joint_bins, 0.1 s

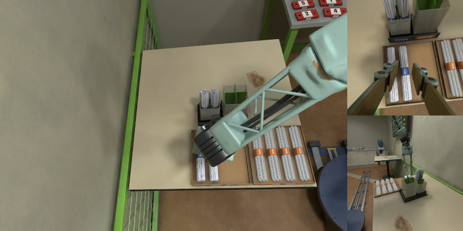R joints -5 48 98 -36 43 -42, 832 -62 169, -1 -40 -92, -97 23 -8, 38. Torso joints 167. Camera 856 323 1070, 13 -49 -86, -99 -2 -13

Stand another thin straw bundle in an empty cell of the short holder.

121 134 125 118 137 136 55 128
